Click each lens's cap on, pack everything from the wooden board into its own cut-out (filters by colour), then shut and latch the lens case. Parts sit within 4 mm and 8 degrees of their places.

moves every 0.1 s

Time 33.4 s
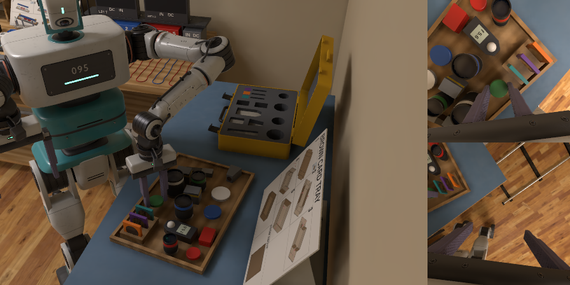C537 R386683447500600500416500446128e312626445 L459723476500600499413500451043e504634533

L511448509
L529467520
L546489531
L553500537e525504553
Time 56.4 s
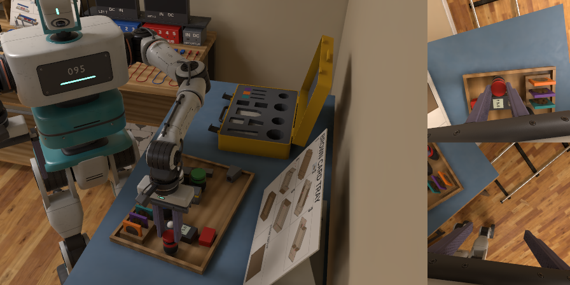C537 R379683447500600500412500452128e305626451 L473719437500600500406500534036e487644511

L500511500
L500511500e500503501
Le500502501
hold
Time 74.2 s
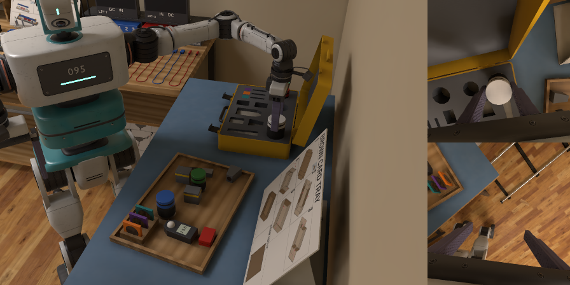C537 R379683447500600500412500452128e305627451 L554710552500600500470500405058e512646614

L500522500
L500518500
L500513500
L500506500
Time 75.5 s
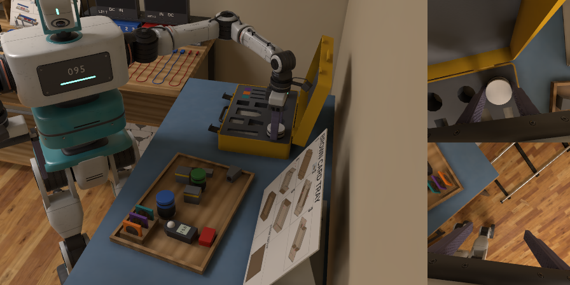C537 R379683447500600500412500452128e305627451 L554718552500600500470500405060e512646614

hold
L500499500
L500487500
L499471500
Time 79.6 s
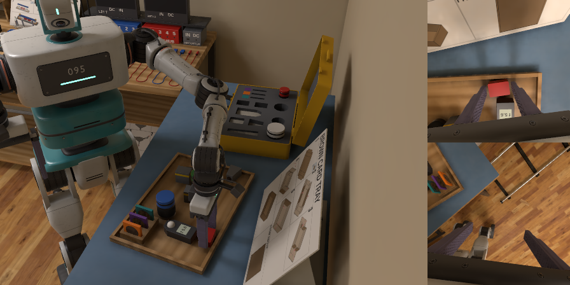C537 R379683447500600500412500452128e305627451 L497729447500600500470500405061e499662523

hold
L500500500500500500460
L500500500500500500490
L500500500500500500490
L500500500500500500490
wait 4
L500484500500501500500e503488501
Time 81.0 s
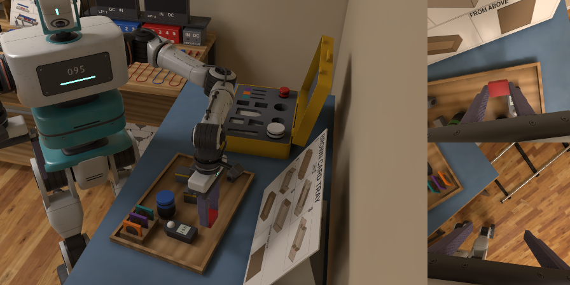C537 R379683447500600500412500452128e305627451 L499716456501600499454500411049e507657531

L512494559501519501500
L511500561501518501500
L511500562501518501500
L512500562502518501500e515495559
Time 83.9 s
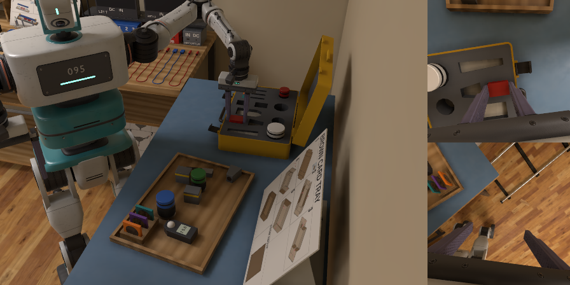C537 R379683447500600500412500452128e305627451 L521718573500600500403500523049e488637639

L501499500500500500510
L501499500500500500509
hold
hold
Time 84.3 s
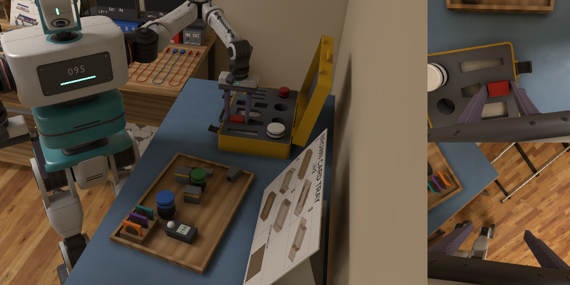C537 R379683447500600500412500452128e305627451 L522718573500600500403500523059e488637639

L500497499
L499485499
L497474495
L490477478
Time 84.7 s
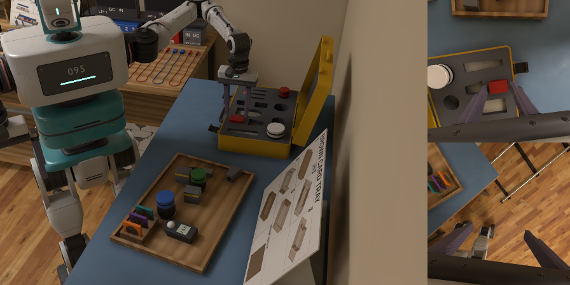C537 R379683447500600500412500452128e305627451 L521711571500600500403500523058e487637639

L483486458e531509477
L480495448e541514466
L478499445e543516459
L477500445
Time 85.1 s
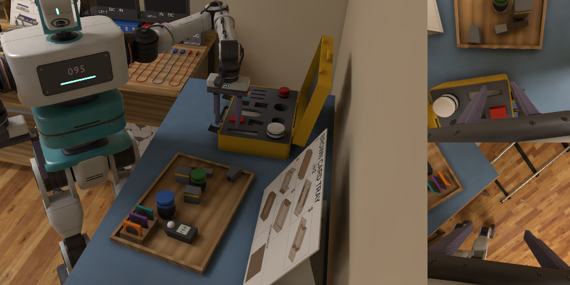C537 R379683447500600500412500452128e305626451 L511708548500600500403500523058e503642626

L477500446
L478501446
L478501445
L477500445500501500500
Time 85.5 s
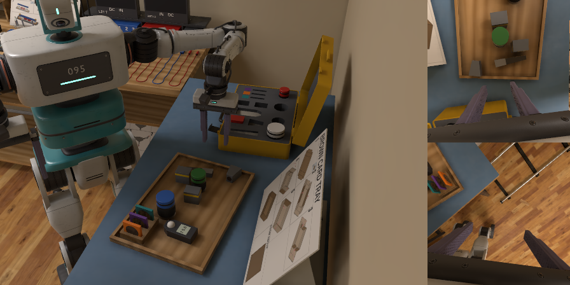C537 R379683447500600500412500452128e305626451 L501708524500600501403500523058e518650600

L477500445
L477500446
L478500446
L478500446e495504440
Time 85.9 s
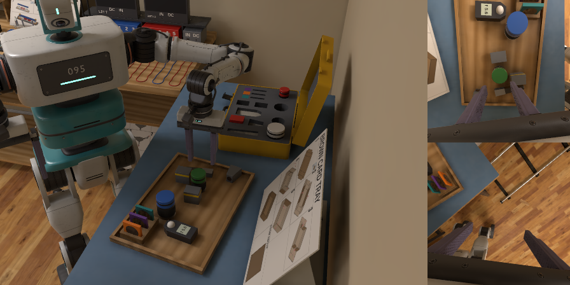C537 R379683447500600500412500452128e305626451 L491708500500600501403500524058e521656570

L479502449
L484509462
L491516479
L497512492
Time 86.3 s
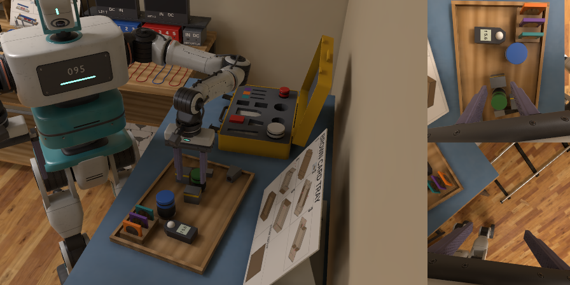C537 R379683447500600500412500452128e305626451 L485713486500600501403500524058e517658552

hold
L500501500
hold
L501502500
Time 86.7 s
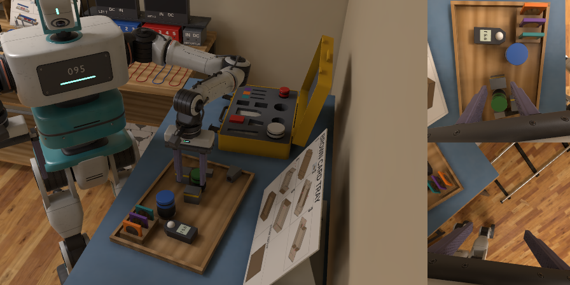C537 R379683447500600500412500452128e305626451 L485713485500600500403500524058e517659552

L501515499
L502527499
L501527499
L501519500
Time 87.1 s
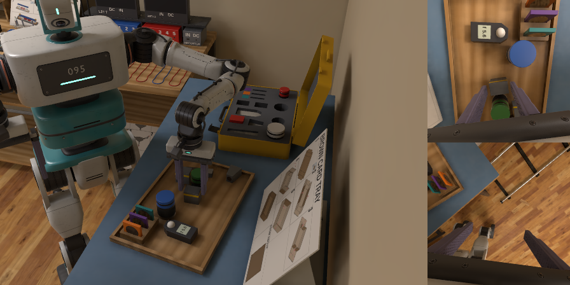C537 R379683447500600500412500452128e305626451 L485723485500600501403500524058e517663552

L500510500
hold
hold
L500500500499500500460
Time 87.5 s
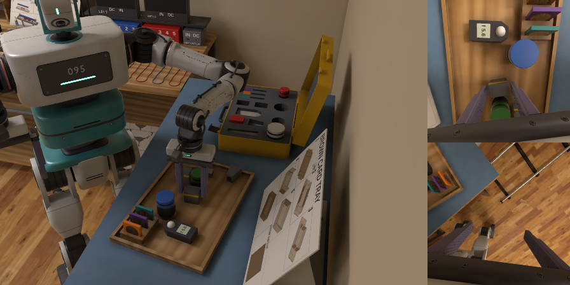C537 R379683447500600500412500452128e305626451 L486725485500600500403500524058e517664553

L500500500500500500460
L500500500500500500460
hold
L500500500500500500460
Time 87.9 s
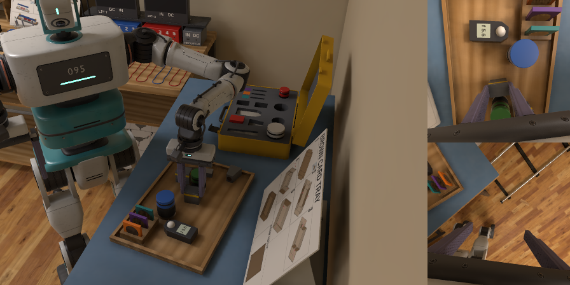C537 R379683447500600500412500452128e305626451 L486725485500600500403500524045e517664553

L500500500500500500490
L500500500500500500490
L500500500500500500490
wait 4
L500483500
L500464500
L501449502
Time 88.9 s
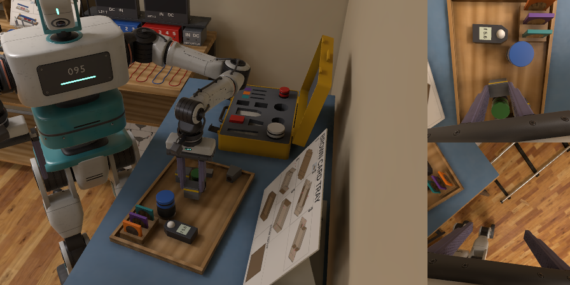C537 R379683447500600500412500452128e305626451 L486717485500600500403501524045e517661552

L503444507e504470500
L513457525e509468522
L523476544e512482548
L528490554
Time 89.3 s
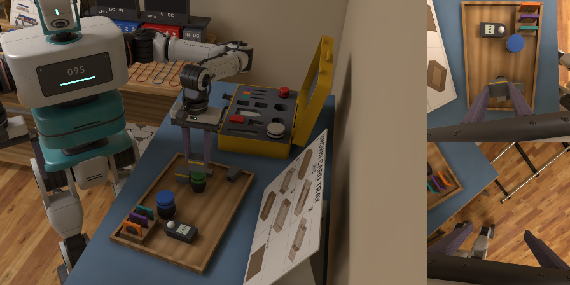C537 R379683447500600500412500452128e305627451 L491699496501600499403501524045e521650563

L529498556
L529501556
L530500557501499500500
L530500558
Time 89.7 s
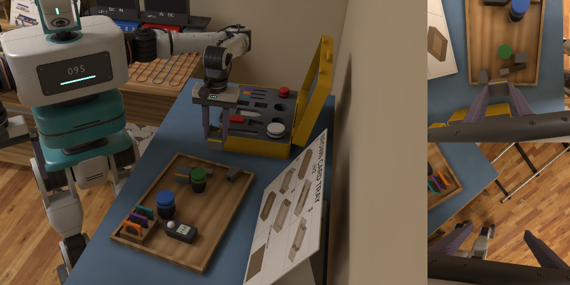C537 R379683447500600500412500452128e305626451 L504698521500600499403500523045e520648593

L530501557
L530500556
L530500556
L530500557e467493546
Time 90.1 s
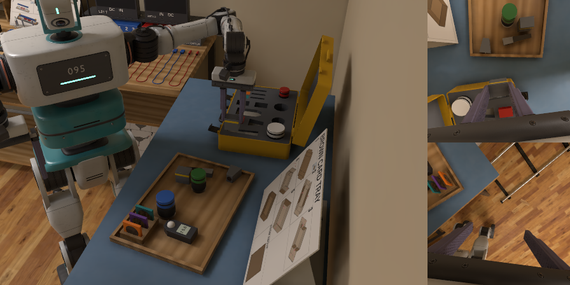C537 R379683447500600500412500452128e305626451 L518698546500600499403500523045e508644620

L530500557
L530499556
L530499556
L530500556e474498521
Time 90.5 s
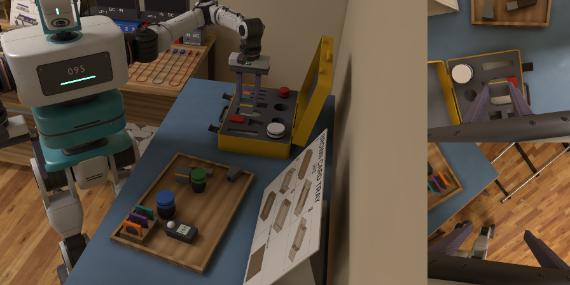C537 R379683447500600500412500452128e305626451 L530698568500600499403500523045e493641636

L530501556e478499516
L529505555e481500513
L526510550
L518520533
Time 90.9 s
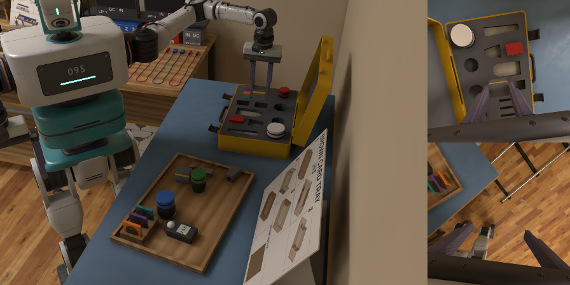C537 R379683447500600500412500452128e305627451 L544701595500600499403500523045e485641641

L509526515
L503518504
hold
hold
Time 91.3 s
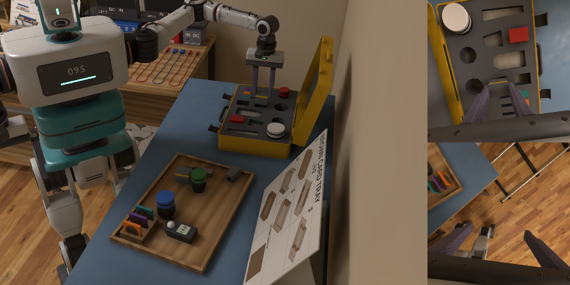C537 R379683447500600500412500452128e305627451 L546708599500600500403500523045e484642642

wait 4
L500500499
hold
hold
hold
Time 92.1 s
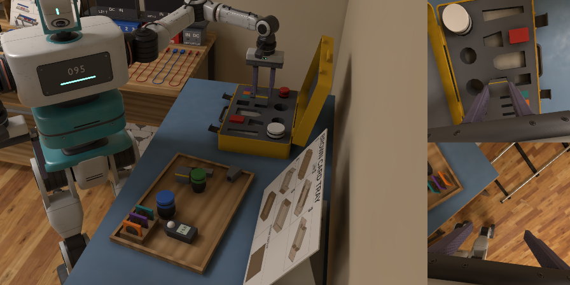C537 R379683447500600500412500452128e305627451 L546708599500600500403500523045e484642642

L499505500
L499512501
L499515502
L499516501
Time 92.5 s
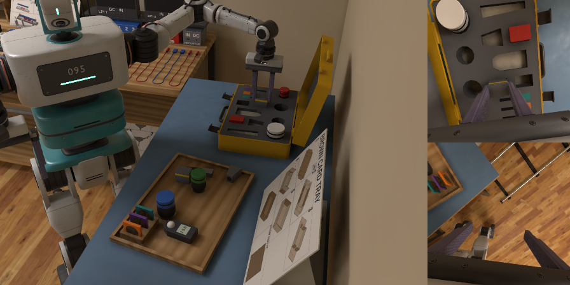C537 R379683447500600500412500452128e305627451 L546714599500600500403500523045e484642642

L499515500
L500513500
L500507500
hold
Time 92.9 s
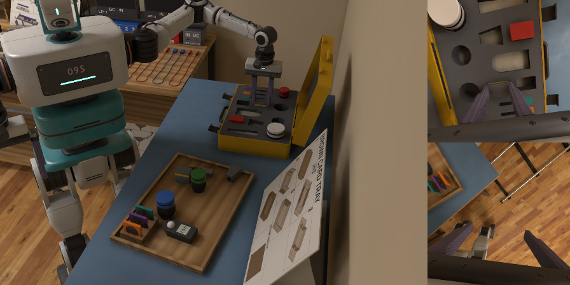C537 R379683447500600500412500452128e305627451 L546718599501600500403501523045e484642642

L500501500
hold
L500500500
hold
hold
hold
L500500500500500500510
L500500500500500500509
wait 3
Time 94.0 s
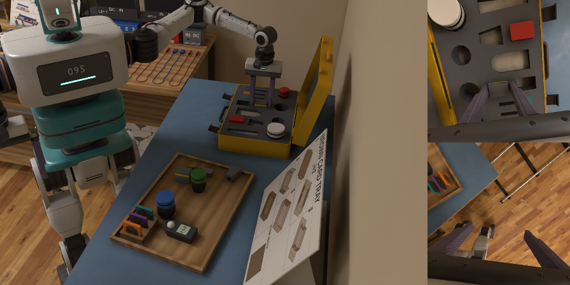C537 R379683447500600500412500452128e305627451 L546718599501600500403501523054e484642642

hold
L500499500
L500488500
L499474498500498500497
L489473483500494501500
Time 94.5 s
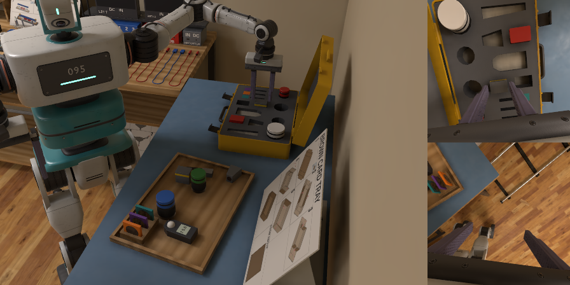C537 R379683447500600500412500452128e305627451 L545710598501600500402501520051e483641642

L477481465500489501500
L470491454500486500500e508501495
L467497450500486500495e513503492
L466500449500487501500e518502489
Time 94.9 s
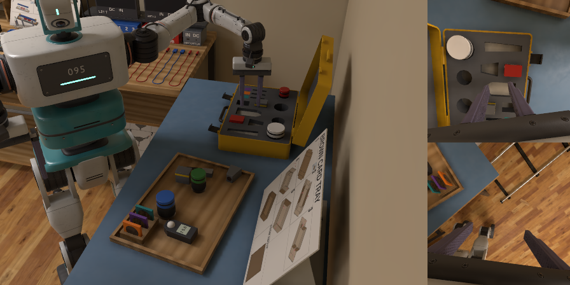C537 R379683447500600500412500452128e305627451 L531707578501600500400501500046e487641640

L466501448500487501500e525502482
L466501448499487501500e528505478
L466500448499487501495
L466500448499487501500
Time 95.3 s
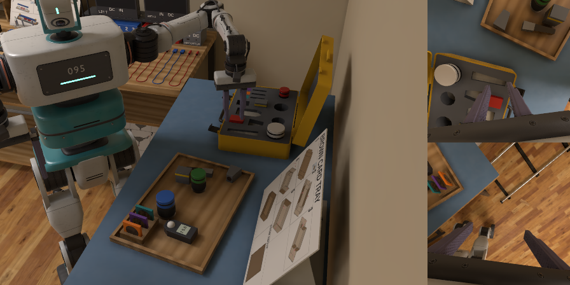C537 R379683447500600500412500452128e305626451 L516707555501600500402501481041e499643630

L466501449499487501500
L466500449500487501500
L466500449500487501495
L467500449499487500500
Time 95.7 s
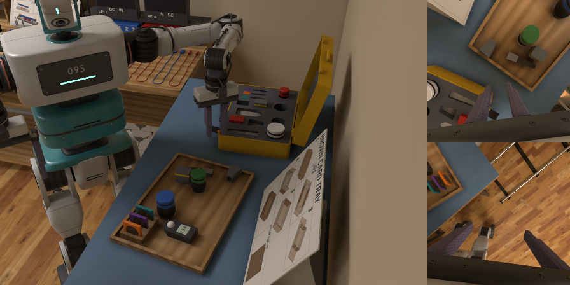C537 R379683447500600500412500452128e305626451 L501707532501600501408501462036e515647608

L467500449499486500500
L466500449499486501500
L466500448499487501495e508507431
L466500448499487500500
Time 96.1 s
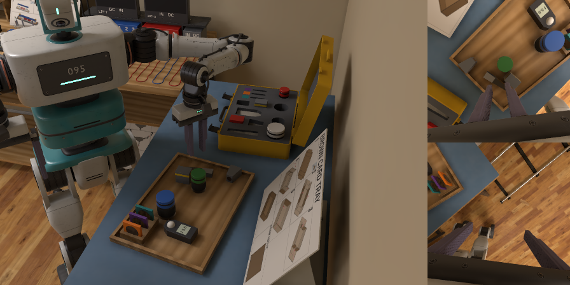C537 R379683447500600500412500452128e305626451 L486707509500600501418501443031e522652577

L466500449499487500500
L466500449499487501500
L467500449499487500495
L467500449499487500500
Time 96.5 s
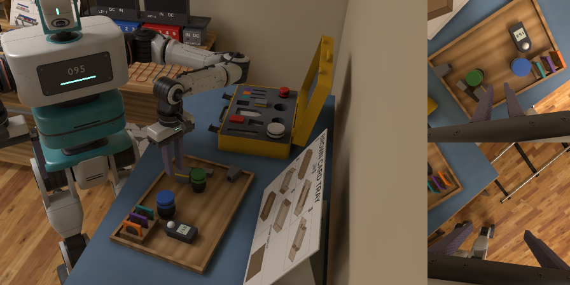C537 R379683447500600500412500452128e305626451 L471707487501600501431501428026e517654548

L467500448499487500500e474498447
L467501448499487500500e469496449
L466500448499487500495e467496455
L467500449498487501500
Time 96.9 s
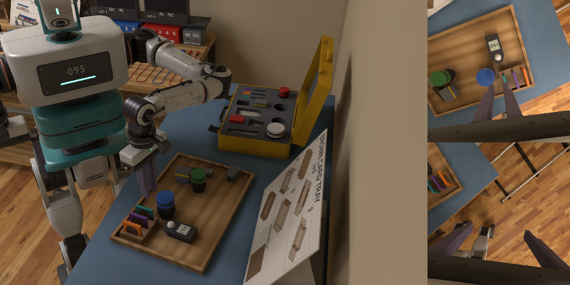C537 R379683447500600500412500452128e305626451 L455707464500600501447501416021e502652524

L468501450498487500500
L476508461499489500500
L486516476499491500500
L495515489498495500500
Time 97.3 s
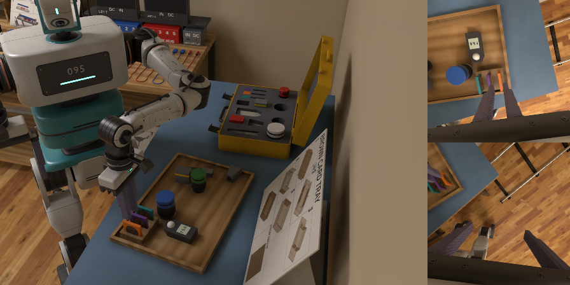C537 R379683447500600500412500452128e305626451 L446711450501600501460502408021e487653511

hold
L501501499
hold
L500501499
L501511499
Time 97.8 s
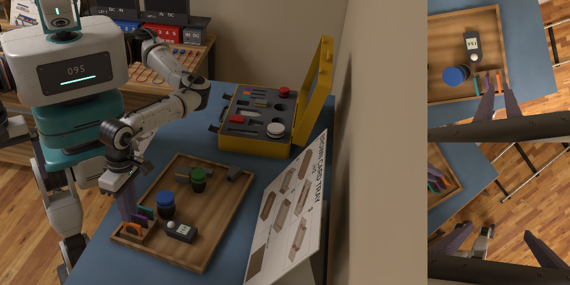C537 R379683447500600500412500452128e305626451 L446712449500600500461500408021e487654511

L502524499
L502526499
L501520500
L500510500
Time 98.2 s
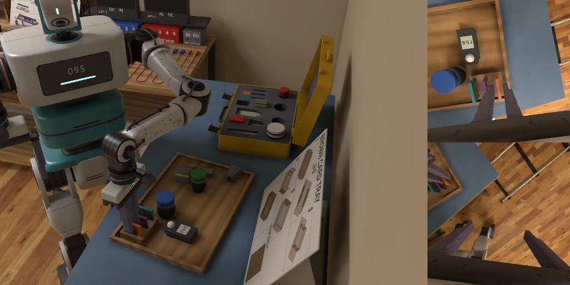C537 R379683447500600500412500452128e305626451 L446722449500600500461500408021e487659512

L500503500
hold
L500500500500501501479
hold
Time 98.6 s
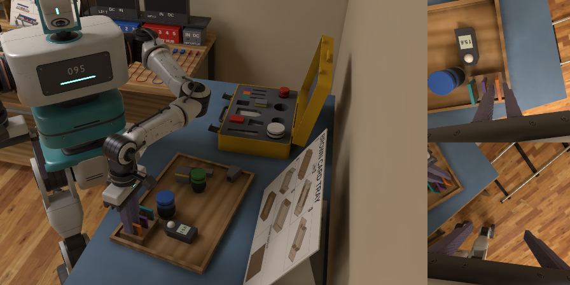C537 R379683447500600500412500452128e305626451 L446723449500600500460500408021e487660512

L500500500500500500500
hold
hold
hold
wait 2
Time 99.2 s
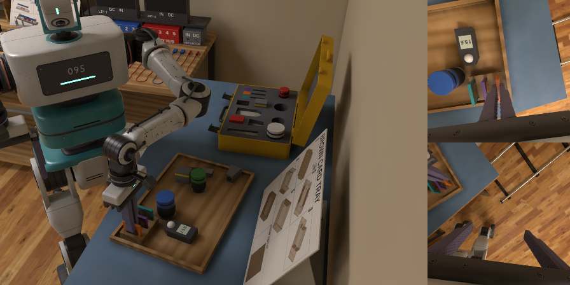C537 R379683447500600500412500452128e305626451 L446723449500600500460500408007e487660512

L500483500e501487498
L501464501
L505453509500499500500
L511453520
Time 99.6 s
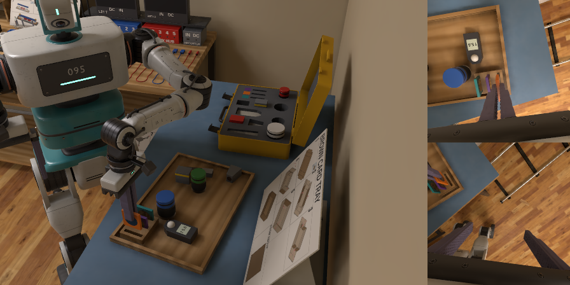C537 R379683447500600500412500452128e305627451 L447710450500600500461500408007e489652512

L521470536500499500500
L529490550501498500500e542492538
L533499556e543491546
L533500557502498500500e538496550
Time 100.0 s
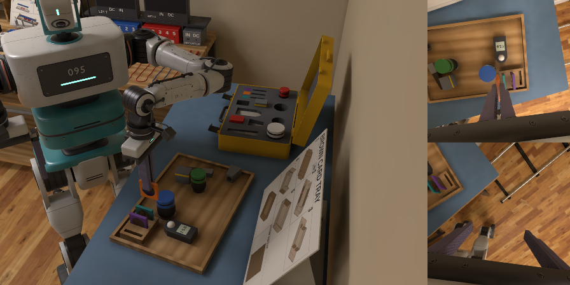C537 R379683447500600500412500452128e305627451 L459701470500600498462499407007e506648528

L532501558e532502553
L532502558502499500500e529502557
L532501557502498501500
L532501557
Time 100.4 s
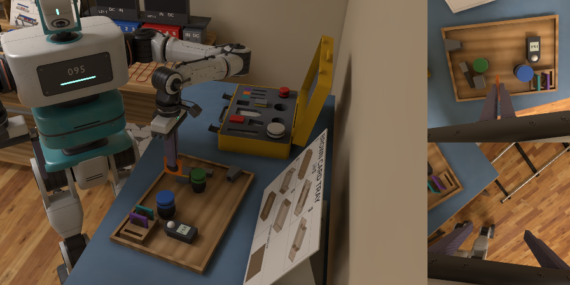C537 R379683447500600500412500452128e305627451 L473702495500600499465499406007e519648553

L532501557501499500500
L532501557501498500500
L532501557
L533501557502499500500
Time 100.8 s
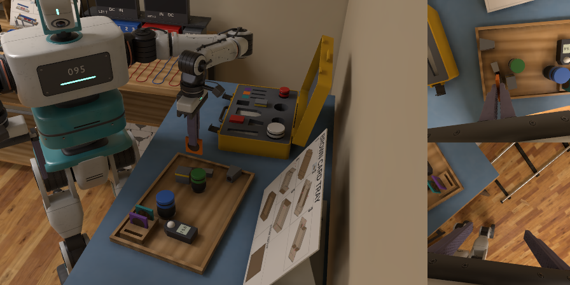C537 R379683447500600500412500452128e305627451 L488702519500600499467499406007e521649586

L533500557501498500500
L532500557
L532500557501498499500
L532500556
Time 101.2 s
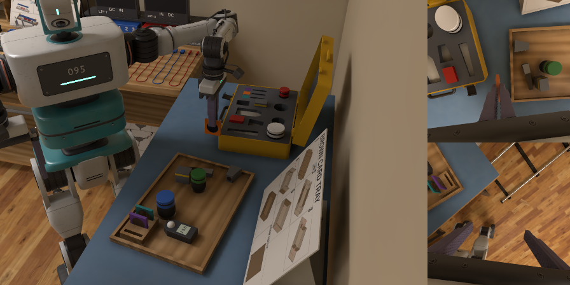C537 R379683447500600500412500452128e305627451 L502702545500600499469499405007e508645619

L533501556501499500500
L533501556501498500500e456495542
L533500556e460500532
L533500556501498499500e463500526
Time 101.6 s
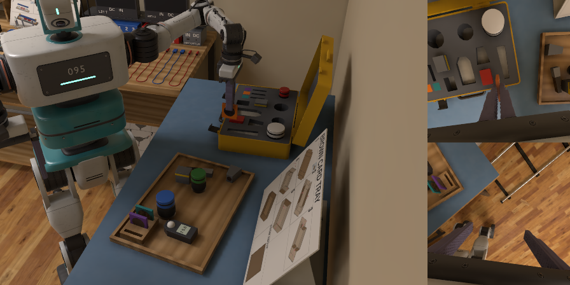C537 R379683447500600500412500452128e305627451 L517702569499600499471499404007e489643639

L532500556e469498518
L532500556501498499500e475499513
L533500556501498499500e483501508
L534500556e487498506
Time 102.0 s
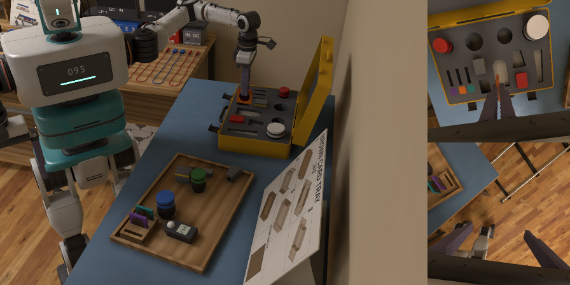C537 R379683447500600500412500452128e305627451 L531702594499600499474499403007e477643646

L533500556501498499500e493499503
L531501554e500500500
L524509540e502500499
L515516524502499499500e503504499
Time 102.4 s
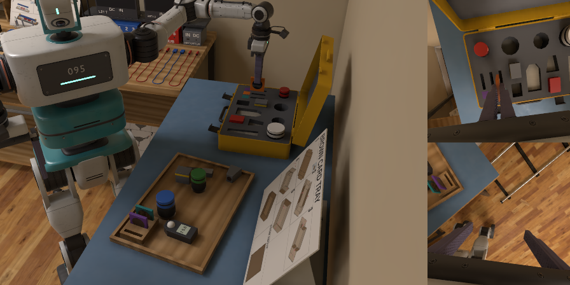C537 R379683447500600500412500452128e305627451 L542702615499600499476498403007e475643647

L508511511e503504499
Le500500500
hold
hold
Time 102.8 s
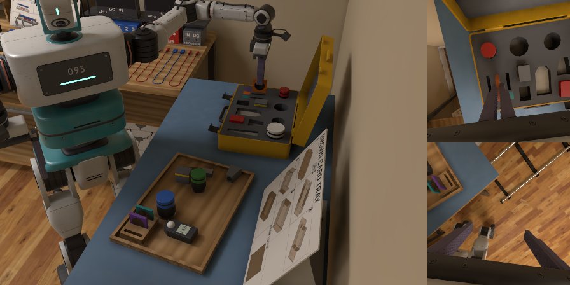C537 R379683447500600500412500452128e305627451 L545706619500600500477500403007e475644647

L499506500
L498513501
L498518501499499500500
L499521500
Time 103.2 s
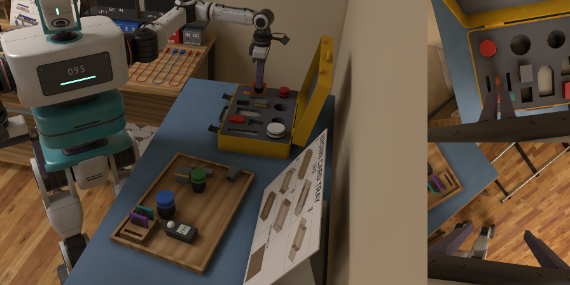C537 R379683447500600500412500452128e305627451 L545710619500600500477500403007e474645647

L500520500500500500500
L500516499
L500508499
L500502500
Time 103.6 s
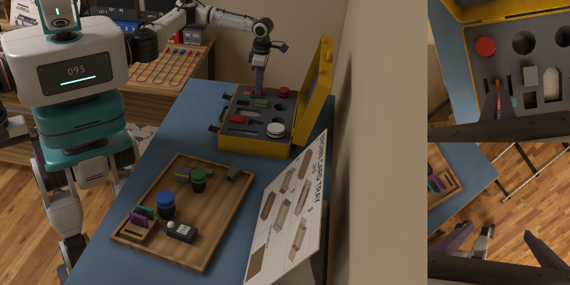C537 R379683447500600500412500452128e305627451 L545718619500600500477500403007e475646647

hold
hold
L500500500
L500499500500500500510
L500499500500500500509
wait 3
